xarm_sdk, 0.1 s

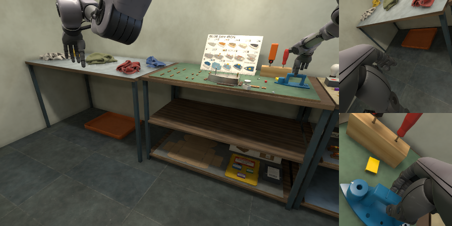R 336 -746 861, 0 1 -100, 57 -82 -1, 19, tips 14 30 124, 22 64 126, 5 65 125, -11 41 63, -27 38 57. L 592 425 985, 0 0 -100, -100 0 0, 96, tips 15 12 123, 26 -105 124, 5 -106 125, -16 -106 122, -40 -102 103. Base. Camera -322 475 1141, 80 -42 -43, -46 -89 1
right.set_servo_cartesian([336.4, -745.6, 860.6, -179.5, -0.2, 34.8])
right.set_gripper_position(170)
right.move_thumb(13.9, 30.4, 124.0)
right.move_index(22.0, 64.4, 125.6)
right.move_middle(5.0, 64.9, 124.7)
right.move_ring(-11.4, 40.6, 63.1)
right.move_little(-27.1, 37.6, 57.1)
left.set_servo_cartesian([592.3, 424.9, 984.7, -180.0, 0.0, -90.0])
left.set_gripper_position(850)
left.move_thumb(15.0, 12.0, 123.1)
left.move_index(25.9, -105.4, 124.4)
left.move_middle(5.0, -106.2, 125.3)
left.move_ring(-16.1, -106.3, 121.7)
left.move_little(-39.7, -102.0, 103.2)
base.move(0.0, 0.0, 0.0)

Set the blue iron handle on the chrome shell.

right.set_servo_cartesian([336.4, -746.5, 876.8, -179.6, -0.2, 34.8])
right.set_gripper_position(40)
right.move_thumb(21.3, 74.1, 99.5)
right.move_index(20.0, 37.8, 114.7)
right.move_middle(5.0, 41.7, 113.7)
right.move_ring(-11.4, 40.6, 60.3)
right.move_little(-27.1, 37.6, 55.1)
left.set_servo_cartesian([592.4, 424.8, 984.9, -180.0, 0.0, -90.0])
